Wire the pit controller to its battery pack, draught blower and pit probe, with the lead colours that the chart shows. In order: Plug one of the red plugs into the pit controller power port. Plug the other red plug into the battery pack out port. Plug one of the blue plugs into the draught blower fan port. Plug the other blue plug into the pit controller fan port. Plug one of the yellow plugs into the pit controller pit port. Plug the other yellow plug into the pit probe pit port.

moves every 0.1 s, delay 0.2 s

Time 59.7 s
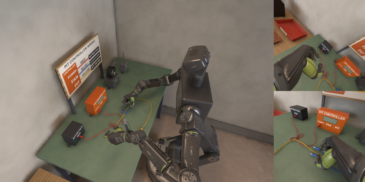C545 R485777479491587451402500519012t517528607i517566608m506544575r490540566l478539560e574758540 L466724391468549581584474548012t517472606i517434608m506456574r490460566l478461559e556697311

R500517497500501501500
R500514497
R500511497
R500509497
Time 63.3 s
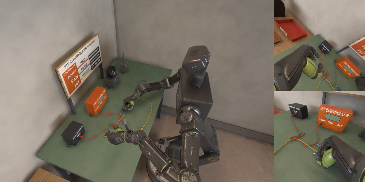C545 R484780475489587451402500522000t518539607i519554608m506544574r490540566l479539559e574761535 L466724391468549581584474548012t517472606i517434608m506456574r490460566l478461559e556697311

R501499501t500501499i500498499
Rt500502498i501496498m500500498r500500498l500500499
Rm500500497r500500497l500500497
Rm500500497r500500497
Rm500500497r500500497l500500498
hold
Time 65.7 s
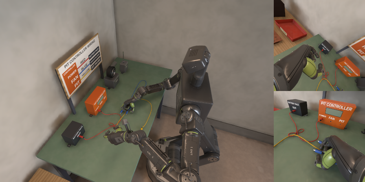C545 R484789475489586451402500521012t517528606i518566608m506544574r490540566l478539560e577763534 L466724391468549581584474548012t517472606i517434608m506456574r490460566l478461559e556697311

R505501500
R506500500e502498504
R506501500e502499504
R504502500e503500501
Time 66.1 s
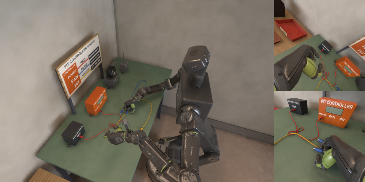C545 R486790475489586451402500521013t517528606i518567608m506544574r490540566l478539560e579763534 L466724391468549581584474548012t517472606i517434608m506456574r490460566l478461559e556697311

R503503500e503501499
R503504500
Ri499500500
hold
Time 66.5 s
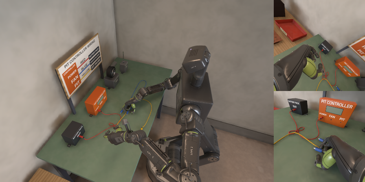C545 R486791475489586451402499521013t517528606i518567607m506544574r490540566l478539560e579763535 L466724391468549581584474548012t517472606i517434608m506456574r490460566l478461559e556697311

Ri499499501
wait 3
R501503501t500495500i499504501
R500503502t499495500i498505501
R498502502i498506501
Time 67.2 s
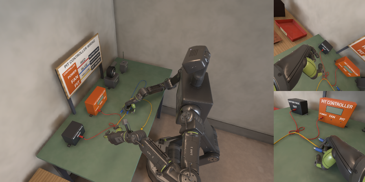C545 R486791475488586451402499521013t517527606i517567607m506544574r490540566l478539560e579763535 L466724391468549581584474548012t517472606i517434608m506456574r490460566l478461559e556697311

R496502503i498507502
R495502503
R495502502i498506503
R495502502i498506503
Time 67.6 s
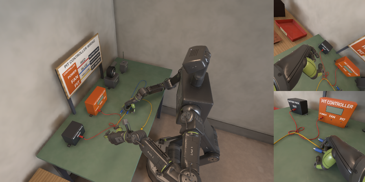C545 R485791475489586451402499521019t517523606i517569606m506544574r490540566l478539560e579763535 L467724391468549581584474548012t517472606i517434608m506456574r490460566l478461559e556697311

R496502502i498507503
R497502502
R498502502i498507503
R498500502i498507503
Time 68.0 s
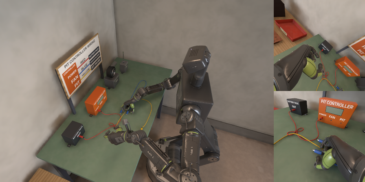C545 R484791475489586451402499521019t516523606i517570606m506544574r490540566l478539560e577763534 L467724391468549581584474548012t517472606i517434608m506456574r490460566l478461559e556697311

R499498502i498507504
R500497501
R501496501
R501496501i499502501
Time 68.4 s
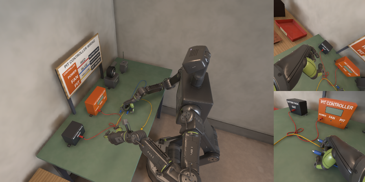C545 R483790476489586451402500521021t516523606i516574609m506544574r490540566l478539560e577762535 L466724391468549581584474548012t517472606i517434608m506456574r490460566l478461559e556697311

Ri499500500
Ri500496498
Ri501495497
hold
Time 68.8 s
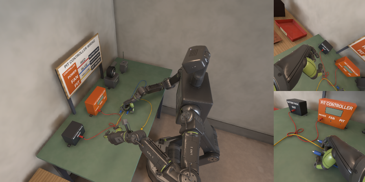C545 R483789476489586451402500521023t516522606i516576610m506544574r490540566l478539560e576762535 L466724391468549581584474548012t517472606i517434608m506456574r490460566l478461559e556697311

hold
R503499500500501500500t501503500i501495500
R505499500500503500500
R506500500500504500500
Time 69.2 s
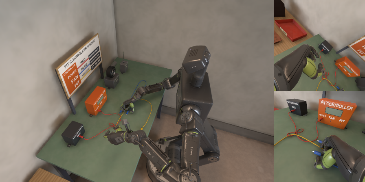C545 R483789476489586451402500522020t516523606i517572607m506544574r490540566l478539560e576762535 L466724391468549581584474548012t517472606i517434608m506456574r490460566l478461559e556697311

R506501500500504500500t500502500i500498500
R504502500t500498500
R503504500t500501499i500496499m500500498r500501499l501500498
R501505501t500499500i500499500m499500500r499500500l501500500
